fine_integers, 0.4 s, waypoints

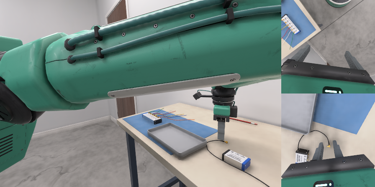R 429 -664 30, 0 0 -100, 95 -31 0, 30. L 637 -71 312, 0 0 -100, 0 100 0, 110. Camera -103 -509 300, 95 27 -18, 26 -96 -8
42935,-66402,3032,-25401,-18404,-8,2961,63678,-7069,31242,-7,-31395,-32,11000

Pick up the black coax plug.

42909,-66378,782,-25403,-18408,-17,2961,63676,-7058,31242,-6,-31405,-16,11000
